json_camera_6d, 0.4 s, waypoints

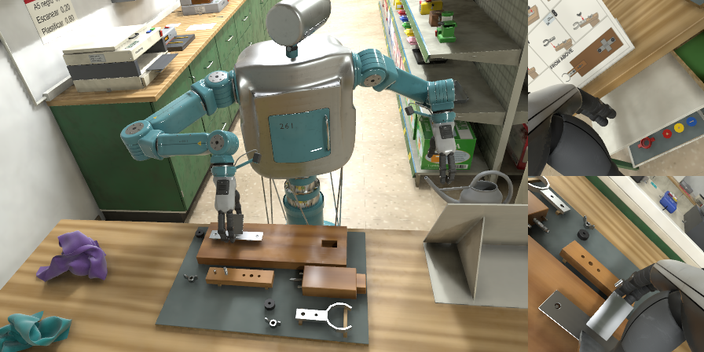R -80 131 1066, 16 79 60, -18 62 -77, 87, tips 15 -4 125, 21 98 125, 4 97 126. L 523 -28 1184, 12 73 68, -6 -68 73, 96, tips 15 12 123, 21 -106 124, 4 -106 125. Base. Camera 812, -13 -81 -58
{"right": {"position": [-0.080, 0.131, 1.066], "rotation": [0.971, -0.016, -0.240, -0.179, 0.618, -0.766], "gripper": 0.087, "thumb": [0.015, -0.004, 0.125], "index": [0.021, 0.098, 0.125], "middle": [0.004, 0.097, 0.126]}, "left": {"position": [0.523, -0.028, 1.184], "rotation": [-0.991, 0.128, 0.035, -0.061, -0.676, 0.735], "gripper": 0.096, "thumb": [0.015, 0.012, 0.123], "index": [0.021, -0.106, 0.124], "middle": [0.004, -0.106, 0.125]}, "base": [0.000, 0.000, 0.000]}

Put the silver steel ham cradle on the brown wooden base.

{"right": {"position": [-0.079, 0.137, 1.070], "rotation": [0.971, -0.016, -0.239, -0.179, 0.617, -0.766], "gripper": 0.072, "thumb": [0.015, 0.007, 0.126], "index": [0.021, 0.091, 0.126], "middle": [0.004, 0.094, 0.126]}, "left": {"position": [0.523, -0.028, 1.184], "rotation": [-0.991, 0.127, 0.035, -0.061, -0.676, 0.735], "gripper": 0.096, "thumb": [0.015, 0.012, 0.123], "index": [0.021, -0.106, 0.124], "middle": [0.004, -0.106, 0.125]}, "base": [0.000, 0.000, 0.000]}
